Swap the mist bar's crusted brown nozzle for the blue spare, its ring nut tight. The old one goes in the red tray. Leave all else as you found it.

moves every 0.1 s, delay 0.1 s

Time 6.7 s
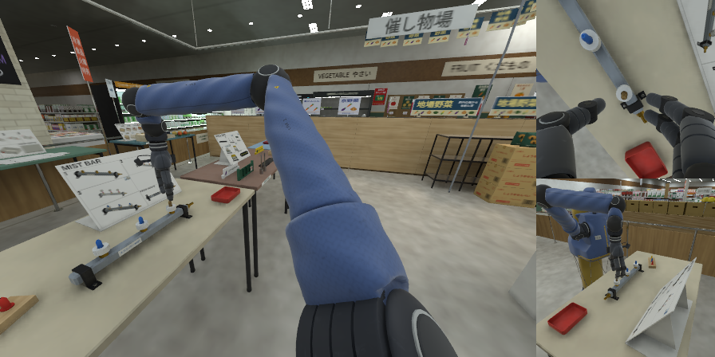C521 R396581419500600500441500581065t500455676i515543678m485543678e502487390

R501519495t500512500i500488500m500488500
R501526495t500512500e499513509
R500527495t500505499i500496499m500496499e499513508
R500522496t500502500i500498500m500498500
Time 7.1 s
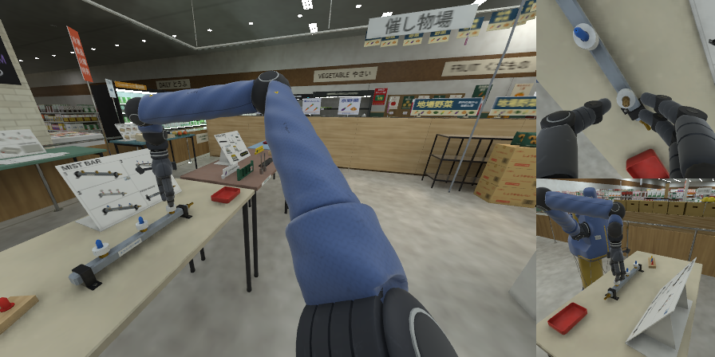C521 R396591417500600500441500581044t500466676i515533678m485533678e502490392

R501515498t500505499i500496499m500496499
R501507498t500513497i500490498m500490498
R500501498t500502500i500499500m500499500
Rt500507498i500494499m500494499
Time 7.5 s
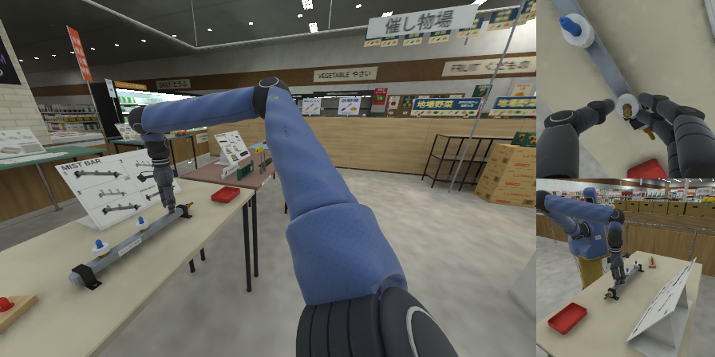C521 R396597417500600500441500581031t500474675i515527676m485527676e503493394

Rt500493503i500504502m500504502
Rt500500502i500499501m500499501
Rt500496501i500498501m500498501
R501498499501499500500t500499500i500496500m500496500
R501498499501498500500i500496500m500496500
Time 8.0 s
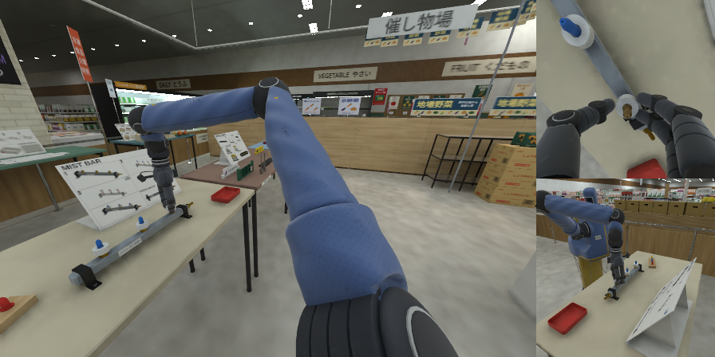C521 R396597417500600500441500581033t500471677i515526678m485526678e503493394

R500498498500497500500t500504499i500498499m500498499
R500498498500494500500t500512497i500493498m500493498
R500499498500490500500t500520494i500487496m500487496
R501498498500482500500t500519493i500485495m500486495
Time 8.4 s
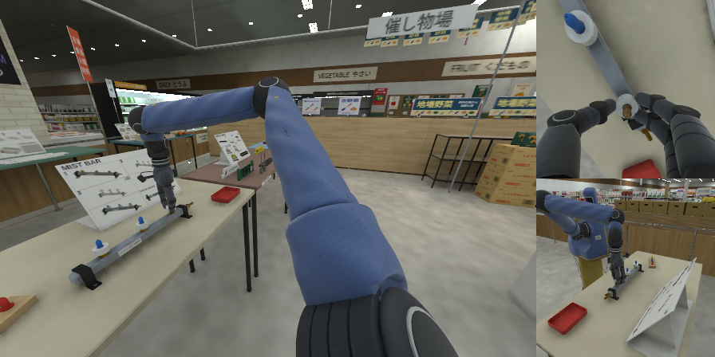C521 R396597417500600500436500576027t500475675i515524677m485524677e503493394

R501498499500473500500t500519493i500485495m500484495e496491494
R500498499500462500500i500485495e495484489
R500497499501454500500
R500497499501451500500e495489491
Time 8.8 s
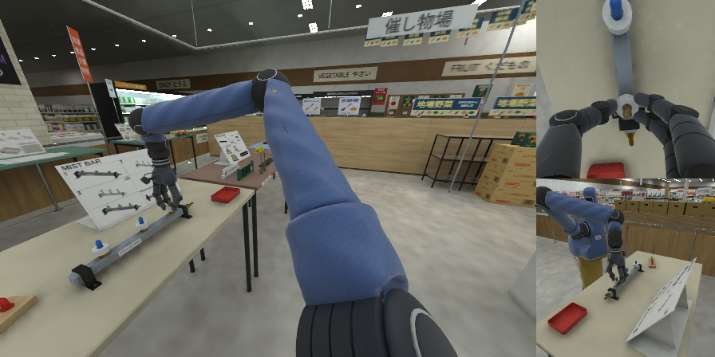C521 R396597417500600500408500539024t500476675i515522677m485523677e502489391

R500498499500450500500t500518493
R499498499500450500500e494489491
R499498499500451500500t500517493i500487496m500486495
R499498499501452500500e496497497
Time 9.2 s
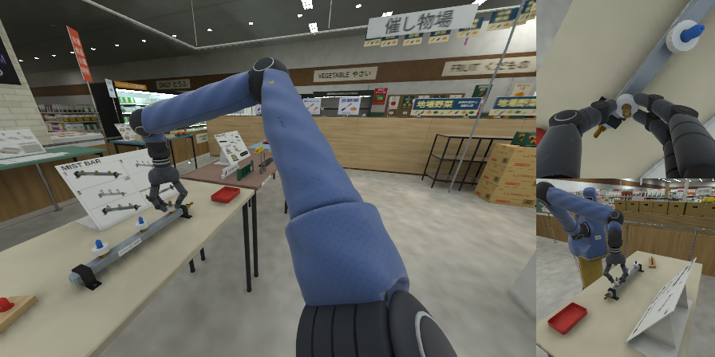C521 R396597417500600500406500467024t500476676i515522677m485522677e501483387

R499498499500452500500t500517494i500489497m500487496e498503501
R499498499500452500500e498504502
R499498499500452500500e498503502
R499498498501452500500m500488496e497503502
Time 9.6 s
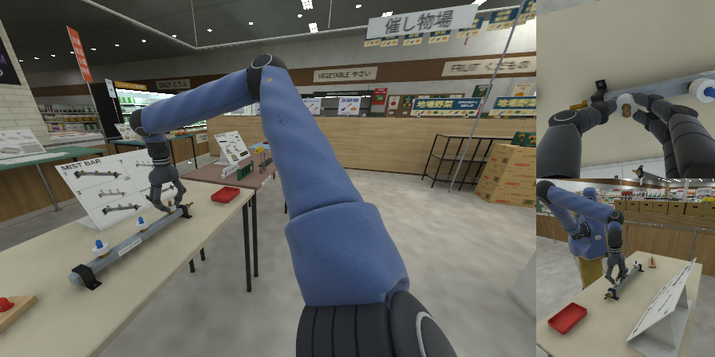C521 R396597418500600500451500413024t500475676i515522677m485522677e500482386

R498498498501452500500e497504502
R498498498500452500500t500516494m500489496e497504501
R498498498500452500500i500490496e497503501
R498498497500452500500i500490497e497503502
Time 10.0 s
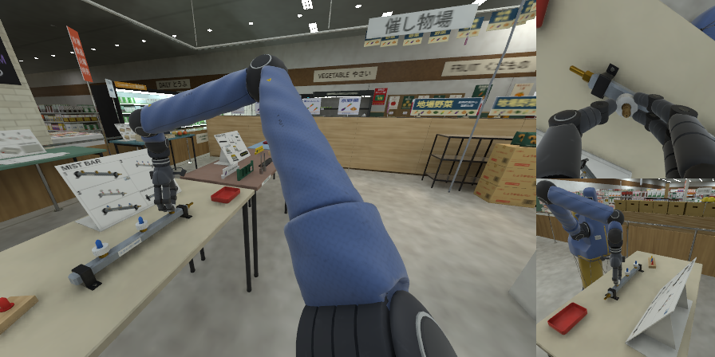C521 R395596418500600500521500402024t500475676i515522677m485522677e500482386

R498498497500452500500m500490497e497503502
R499498497500452500500e497503501
R499498497500452500500e498503501
R499498497500452500500e498503502
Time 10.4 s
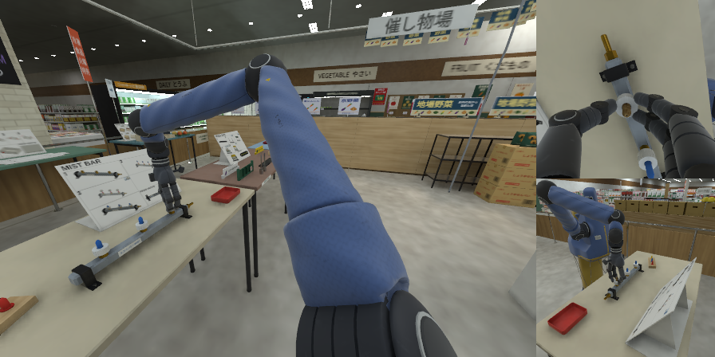C521 R395596418501600499580499440024t500475676i515522677m485522677e499481385

R499498496500452501500e498503502
R499498496500452501500e499503502
R500498496501452500500e498504502
R500498496501452500500t500514495i500489496e498504502
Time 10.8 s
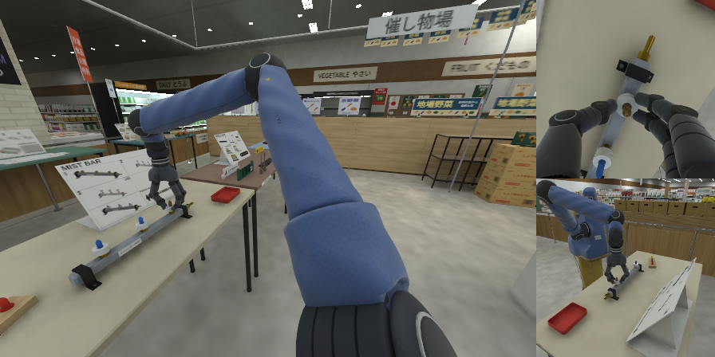C521 R395596418500600500600500507024t500476675i515523678m485522678e499481385

R500498496500452500500e499503502
R500498496500453500500e499503502
R500498497500452500500e499503502
R501498497500452500500e500504503
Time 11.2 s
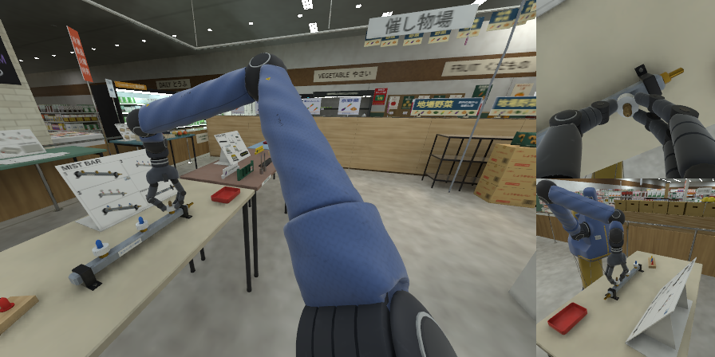C521 R395596417501600501570499571024t500476675i515523678m485523678e499481385

R501498497500464500500
R500498498500483500500
hold
hold
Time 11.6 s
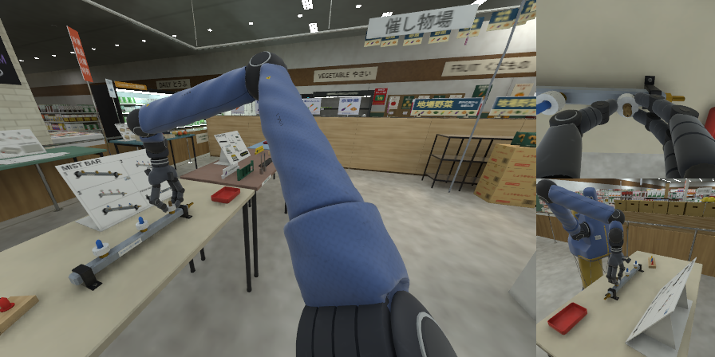C521 R395596417501600501535499594024t500476675i515523678m485523678e499480385

R500498498499502500500t500509497i500492497m500492497e500509507
R500498498499503500500t500503499i500498499m500498499e501513510
R500498498500506500500t500499500i500501500m500501500e501513510
R500498498500510500500t500498500i500502500m500502500
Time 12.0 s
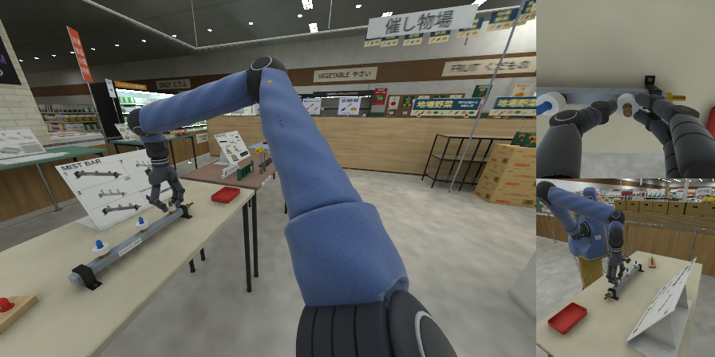C521 R395596417500600500537500593026t500476676i515524678m485524678e500483386

R500499498500519500500t500496500i500503500m500503500
R500499498500529500500t500496500i500503500m500503500
R501499499500540500500t500498500e500510506
R500499500500547500500i500501500
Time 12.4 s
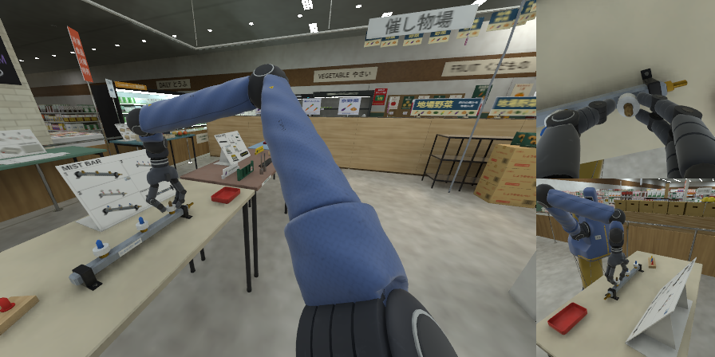C521 R395597417500600500566500575033t500472676i515528678m485528678e501486389

R500498500500550500500
R500499499500551500500t500499500i500501500m500501500
R501499499500550500500t500498501e500514509
R501499499500550500500m500501500
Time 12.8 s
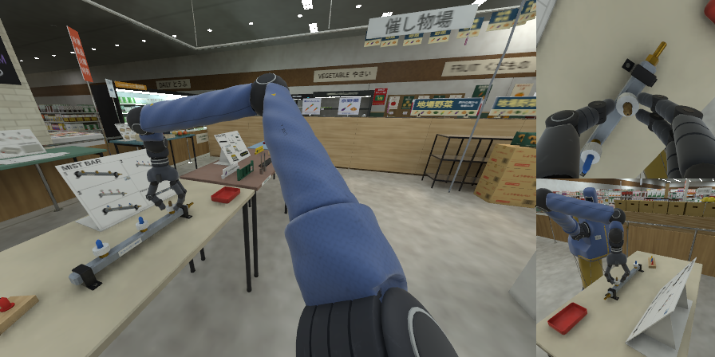C521 R395596417500600500600500510034t500471676i515529678m485528678e501491393

R500498499500551500500t500498501m500501500
R500499500500550500500e499513507
R500499500500549500500
R501498499500548500500
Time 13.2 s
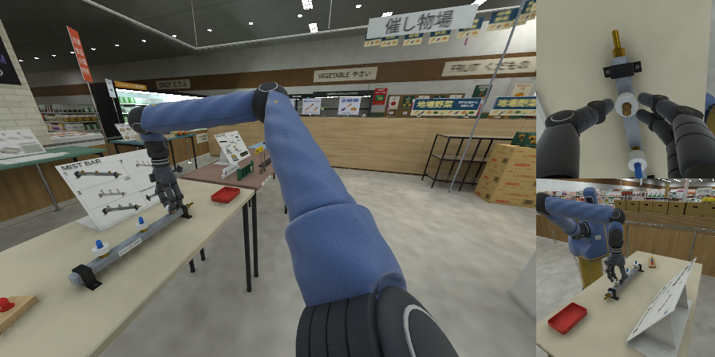C521 R395597418500600500579500439037t500469677i515529678m485529678e502496396

R501498499500548500500e500511506
R501499499500548500500
R501499499500549500500
R501499499500548500500e499511505
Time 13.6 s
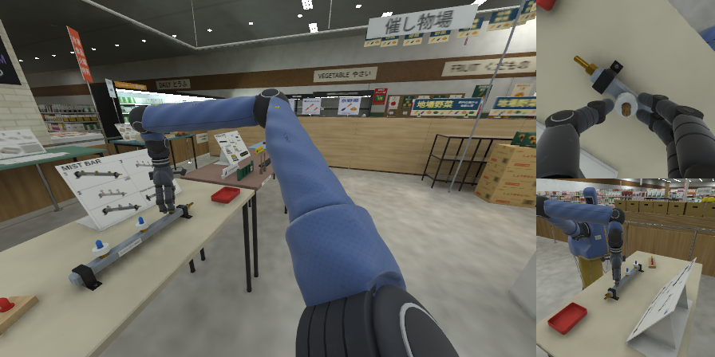C521 R395597418500600500519500402037t500469677i515529678m485529678e503500398

R501499498500548500500e499507503
R501498498500549500500e499505502
R502498498499548500500e499504502
R502499498499549500500e499503501
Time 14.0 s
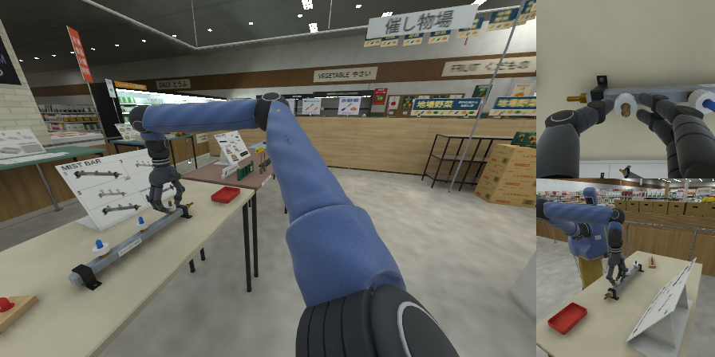C521 R396597418500600500449500414037t500469677i515529678m485529678e503503399

R501499498500548500500e499502501
R500498498500548500500e499502501
R500498498500548500500e499502501
R501499498500548500500e499503501
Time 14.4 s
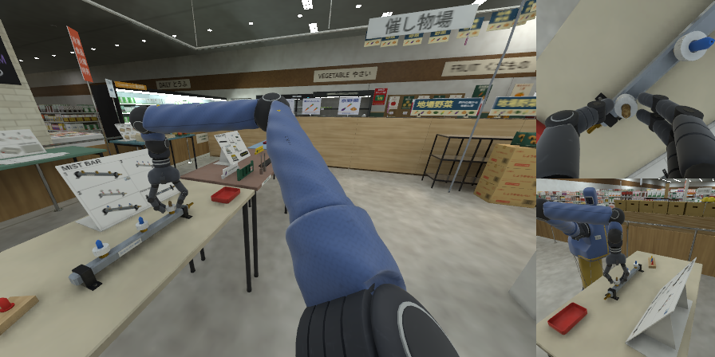C521 R396597417500600500405500470037t500469677i515529678m485529678e504503400

R501499498500548500500e499503501
R500498498500549500500e498503501
R500498497500548500500e498503501
R500498497500546500500e498502500
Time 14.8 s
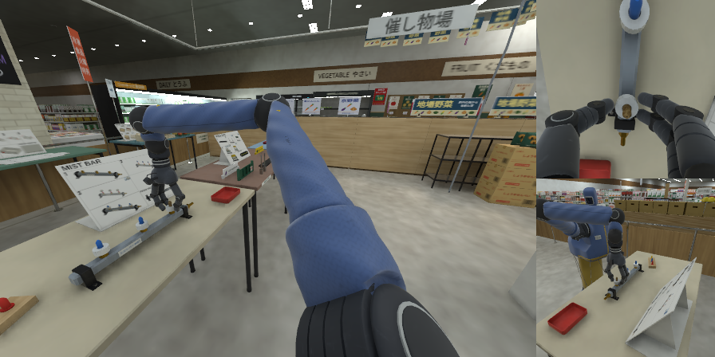C521 R396597417500600500409500541037t500469677i515529678m485529678e503503400

R500498498500530500500
R500498499500512500500
hold
hold
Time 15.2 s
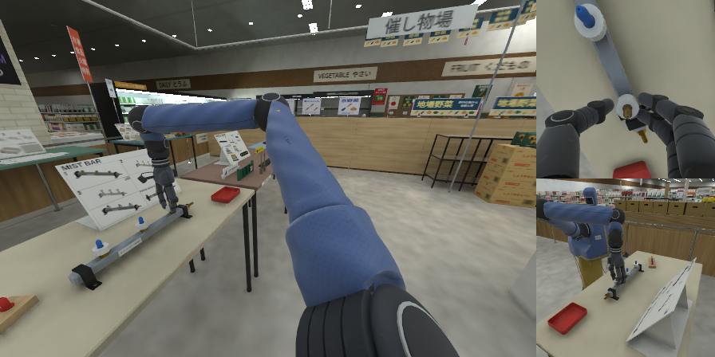C521 R396597417500600500429500571037t500469677i515529678m485529678e503503399

R499498498500499501500t500504500i500497500m500497500e500498499
R499498498500498501500t500505500i500495500m500495500e500495498
R500498498500497500500t500505500e499497498
R500499498500497500500t500504500i500496500m500495500
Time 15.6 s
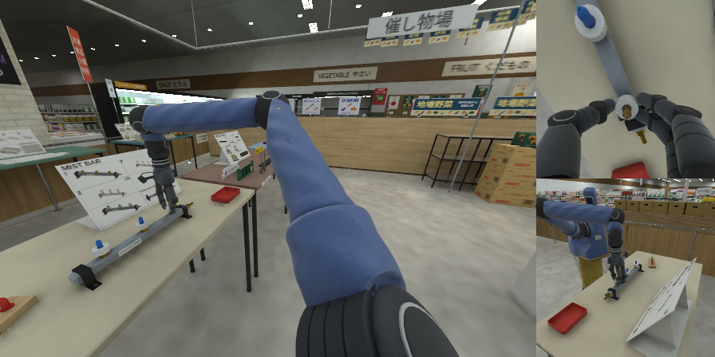C521 R396597417500600500428500569031t500473677i515526678m485526678e503502399

R500499499500495500500t500505498i500498499m500497499
R500499499501491500500t500509497i500495498m500493498
R501499499501482500500
R501498499500472500500t500509497e499497498
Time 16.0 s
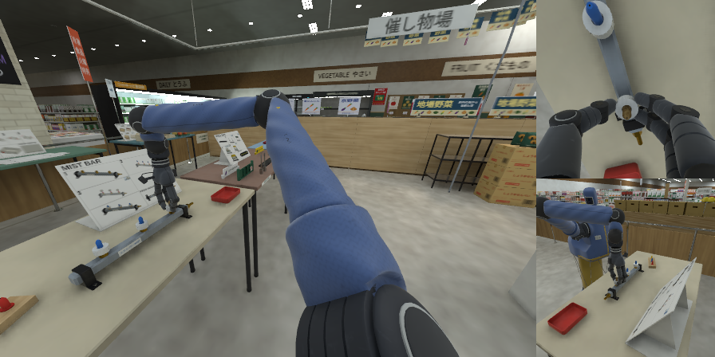C521 R396597417500600500421500561026t500475676i515523677m485525678e503501398

R500498500500462500500t500510497i500496499m500493498
R500498500500456500500t500511496i500494498m500492497e498493496
R500498500500452500500t500513495i500494498m500491497
R499498500500451500500t500514495i500493498m500491497e496492495
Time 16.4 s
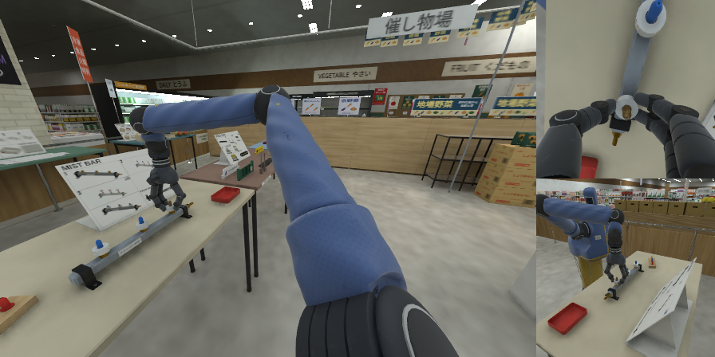C521 R396597417500600499400500507025t500475676i515522677m485524678e503498397

R498498500501451500500t500515495i500492498m500489497
R498498500501452501500t500516494e496491494
R498498500500451501500
R498498499500451500500t500516495m500490497
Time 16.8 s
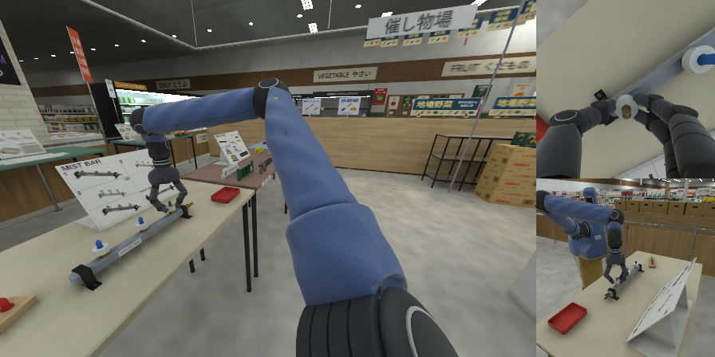C521 R396597418500600499421499439025t500475676i515521677m485523677e503494395

R497498499501451500500e493489492
R497498499501451500500t500515495i500494498m500491497
R497498498500450500500e493489490
R496498498500450500500t500513495
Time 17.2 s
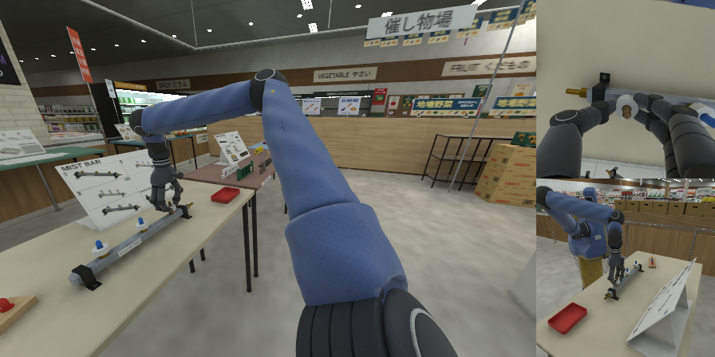C521 R396597418501600499482499402025t500475676i515521677m485523677e501489391

R496498497500450501500t500513496i500495499m500492498e493488490
R497498496500451501500t500512496e494489491
R497498496501451501500i500493498e496494495
R497498496501451501500e497500499
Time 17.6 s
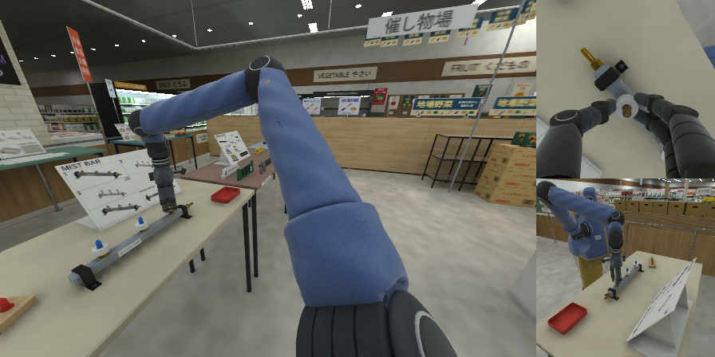C521 R395597418501600499553499415025t500476676i515522677m485523678e499482386

R498498496500451500500e497502501
R498498496500451500500t500511496i500494498m500493498e497503501
R498498495500451500500e498503501
R499498495500451501500t500510497e499503502
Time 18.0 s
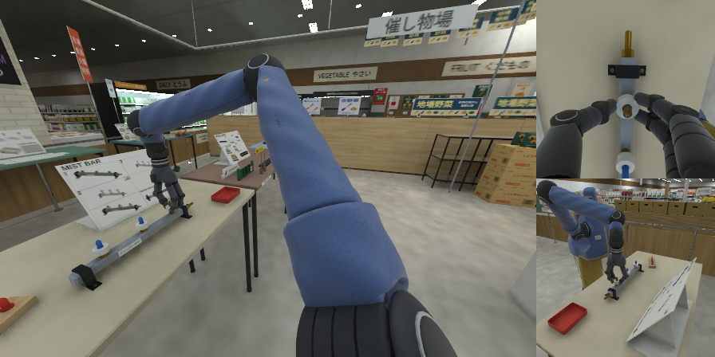C521 R395597418501600500596499472025t500476676i515523677m485524678e498481385

R499498495500451501500e500503502
R499498495500451500500e500503502
R500498496500452500500e499503502
R500498496500452500500e500503503
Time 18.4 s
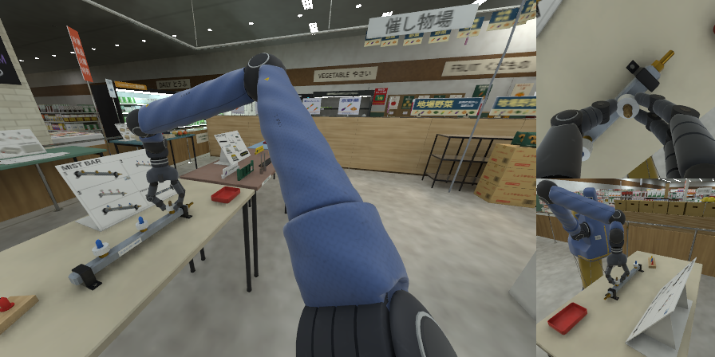C521 R395597417501600500590499543025t500477676i515524677m485524678e498481385

R501498496500451501500e501503503
R501498496500451500500e501504503
R500498497500465500500t500508497
R500498498500485500500
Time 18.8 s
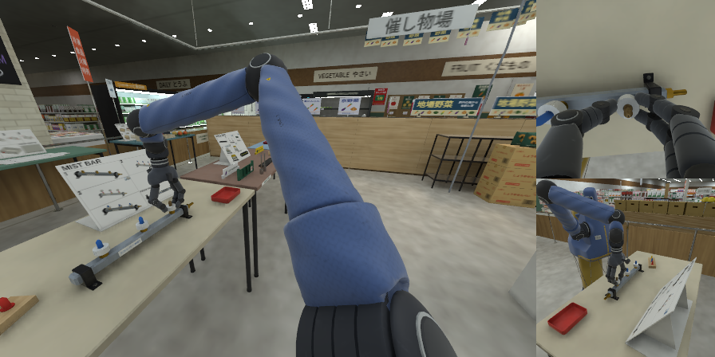C521 R395597417500600501541499591025t500477676i515524677m485525678e499481385

hold
Rt500507498i500494499
Rt500504498i500496499m500495498
R500498498500501500500t500502499i500498499m500498499
R500498498500502500500t500500499i500501500m500501500e500510507
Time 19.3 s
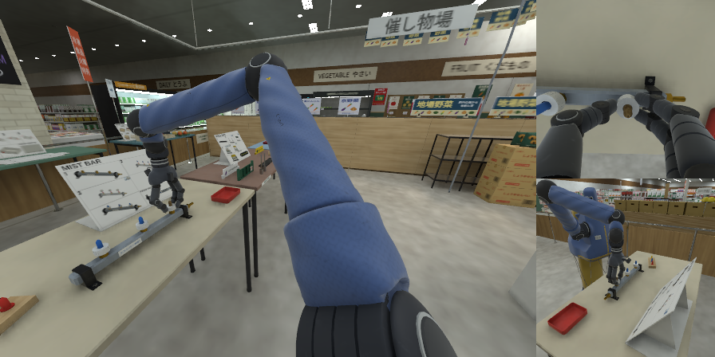C521 R395597417500600501535499593025t500476676i515524677m485525678e499481385

R500498498500504500500t500499500i500502500m500502500e501514511
R500499498500508500500t500497500i500503500m500502500e501514510
R500499498500516500500t500496500i500504500m500503500
R500499499500526500500m500503500e498509506
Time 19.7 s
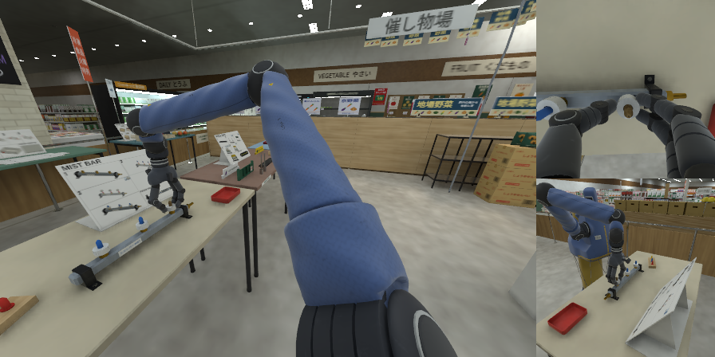C521 R395597417500600501544499590030t500474676i515527677m485528678e500484388

R500498499500537500500i500502500e498507505
R500498499500545500500t500498500m500501500
R500499500500550500500t500498500
R500499500500551500500e499515509
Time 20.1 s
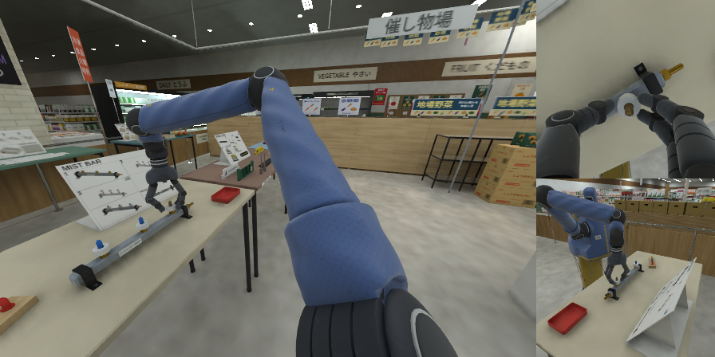C521 R395597417501600501586499551036t500471676i515529678m485530678e500488390

R500498500500550500500
R500498499500550500500t500499500
R500499499500550500500e499514508
R501499500500550500500
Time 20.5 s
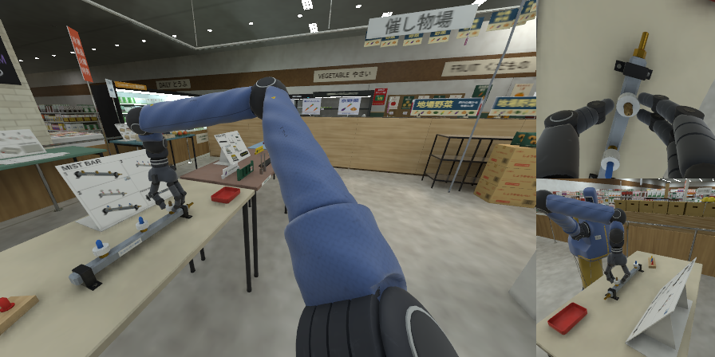C521 R395597417501600500597499478037t500470676i515529678m485530678e501493394

R501498499500549500500
R501498499500548500500e499512506
R501498499500548500500
R501499499500549500500
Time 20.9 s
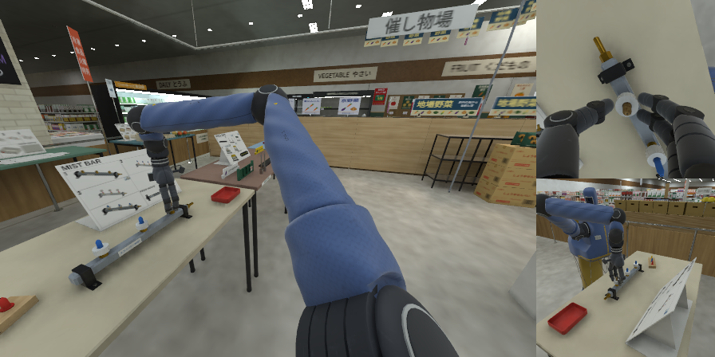C521 R395596418500600500558500418038t500469676i515529678m485530678e502498396

R501499499500549500500e500511506
R501499499500549500500
R501498498500548500500e499508504
R501498498499548500500e500506503
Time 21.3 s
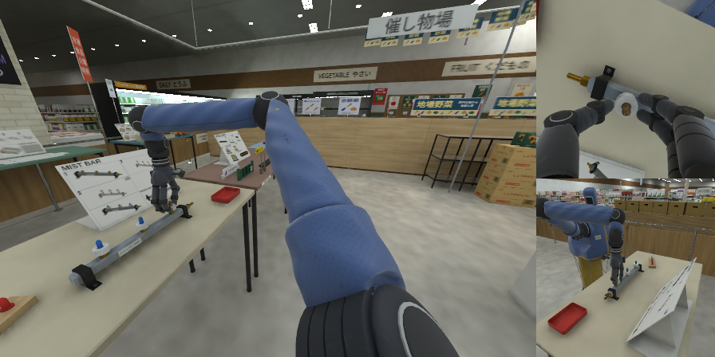C521 R395597418500600500488500401038t500469676i515529678m485530678e502502399

R501498498499548500500e500504502
R502499498500548500500e500503501
R501498498500547500500e500503501
R501498498500546500500e500504502
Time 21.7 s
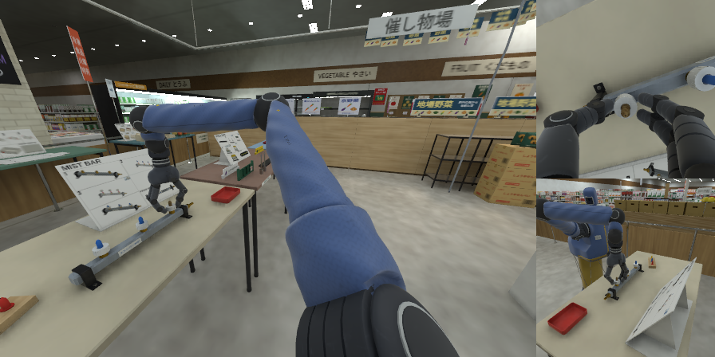C521 R396597418500600499426499433038t500469676i515529678m485530678e503503399

R501498498500546500500e499503502
R501499498500547500500e499503501
R500498498500546500500e499503501
R500498497500546500500e499503501
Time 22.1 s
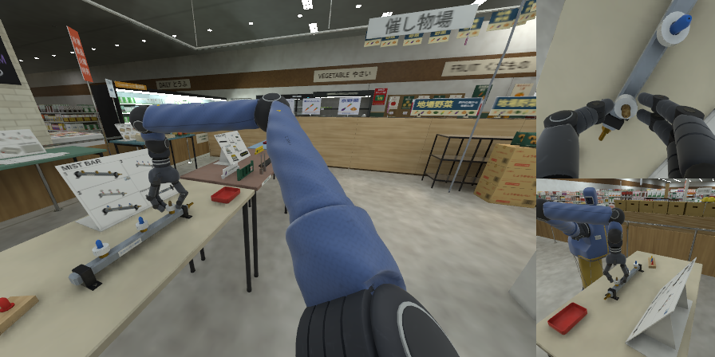C521 R396597417500600500400500496038t500469676i515529678m485530678e504503400

R500498497500547500500e499502501
R500498498500548500500e499503501
R499498499500540501500e498502501
R500498499500522501500
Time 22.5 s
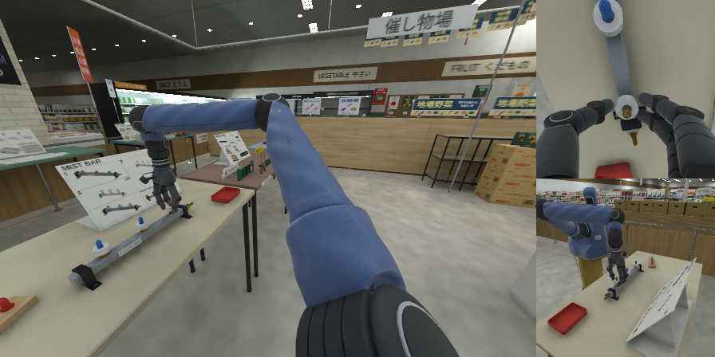C521 R396597417500600500421500561038t500469676i515529678m485530678e504503400

R500498498500507500500
hold
hold
R501498499500499500500t500504501i500496501m500495500e498499499
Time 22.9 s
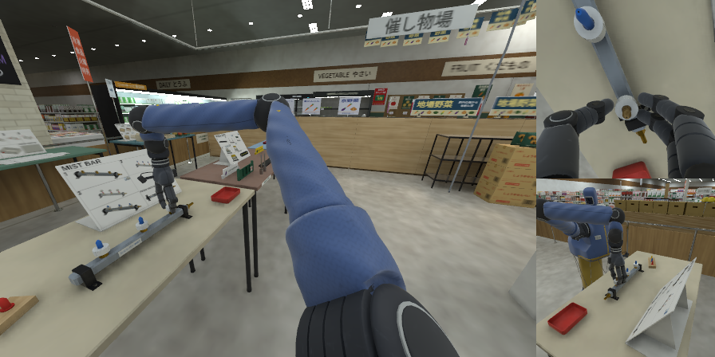C521 R395597417500600500429500570038t500469676i515529678m485530678e503503400

R502498499500498500500e498495497
R501498499500498500500t500504500i500496500m500495500
R500499498500497500500t500501500i500499500m500499500
R500499499500494500500t500507498i500495499m500495499
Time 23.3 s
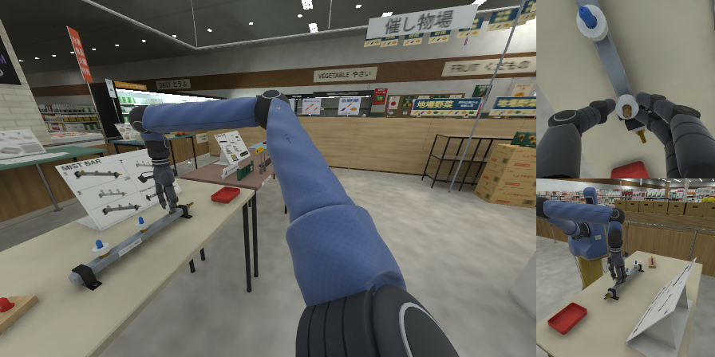C521 R396597417500600500427500569030t500473677i515526678m485526678e503501399

R501499499501490500500t500514495i500490497m500490497
R501498499501482500500t500521492i500485495m500484495
R501498499500473500500t500518493m500486495e497496497
R500498499500463500500i500488496
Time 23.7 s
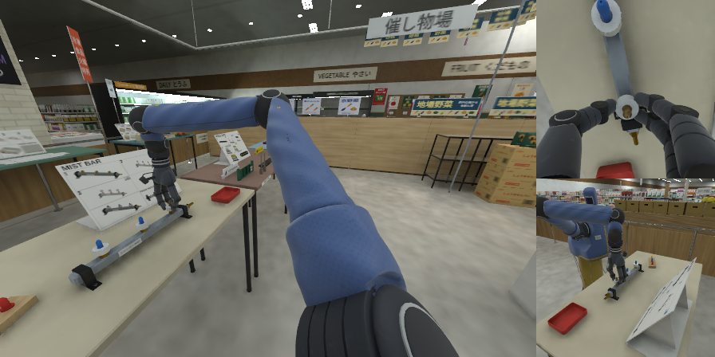C521 R396597417500600500415500552026t500475676i515523677m485524678e504501398

R500497500501455500500t500516494m500487496
R500498500500452500500i500490497e496492495
R499498500500451500500t500516495m500488497
R499497500501451500500
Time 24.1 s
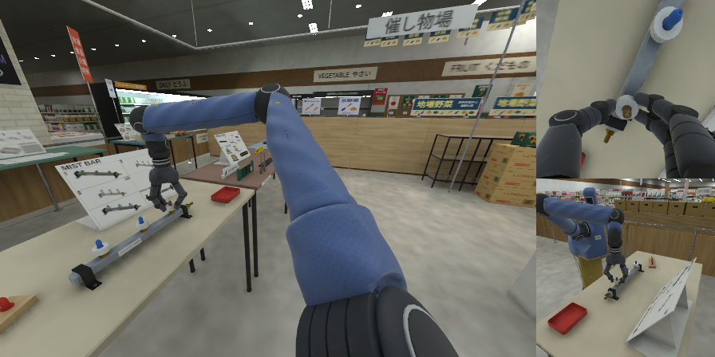C521 R396597417500600500401500489026t500475676i515522677m485524678e503497396

R499498499501451500500t500516495i500491497m500489497e496491494
R499498499500451500500t500515495
R498498499500451500500t500514496i500492498m500490497e495490493
R498498499501451500500t500513496i500493498m500491497
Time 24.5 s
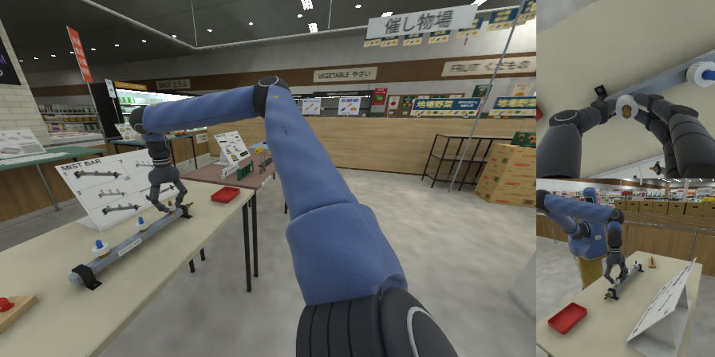C521 R396597418500600499433500426026t500475676i515522677m485524678e503493394

R498498499501451500500e494489492
R497498498500450500500t500512496m500492497
R497498498500449500500i500494498e494489491
R498498498500449501500m500493498
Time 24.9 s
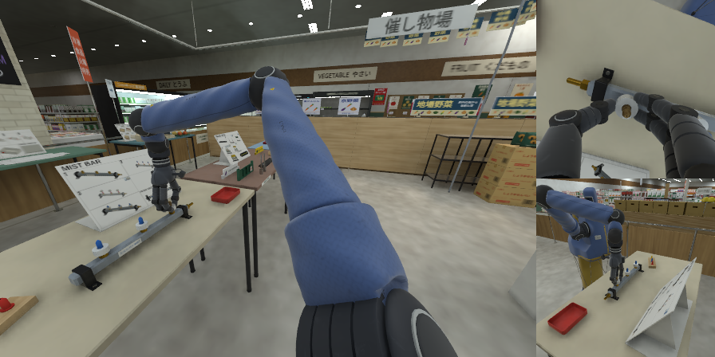C521 R396597418500600499500499400026t500474677i515522678m485523678e501487390

R498498497500449501500m500492498
R498498496501450500500i500493498
R498498496501450500500e494496495
R498498496500451500500e497502500
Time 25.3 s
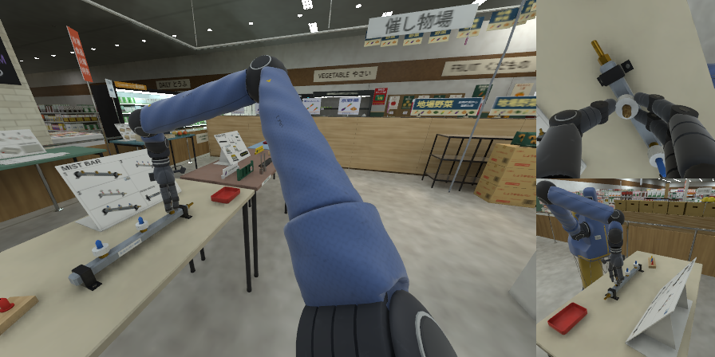C521 R395597418500600500569500428026t500474676i515523678m485524678e499482386

R498498496500452500500e498504502
R499498495500451500500e498502501
R499498495500451500500e498502501
R499498495500451500500e498503502
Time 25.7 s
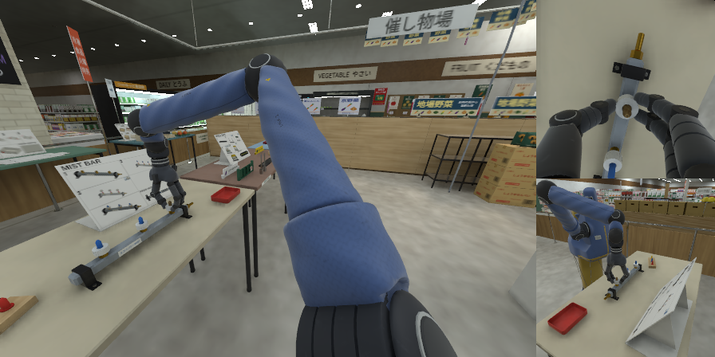C521 R395596418500600500600499491026t500475676i515523678m485524678e499481385

R500498495500451500500e499503502
R500498495500451500500e499503502
R501498495500451500500e499503501
R501498496500451500500e499503502
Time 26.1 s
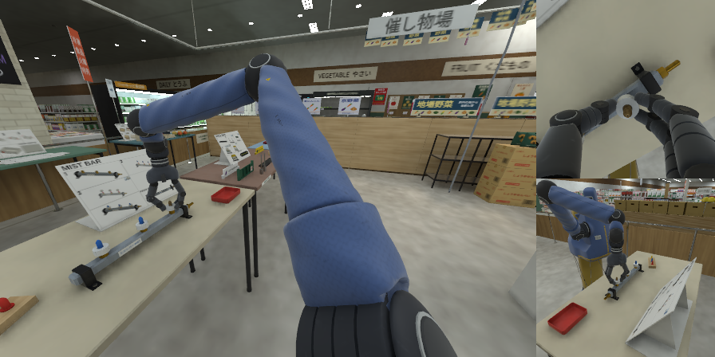C521 R395596417500600500580500560026t500475676i515523678m485525678e499481385

R501498496500453500500e499503502
R501498497500467500500t500510497m500491497e499503502
R501498497500486500500
hold
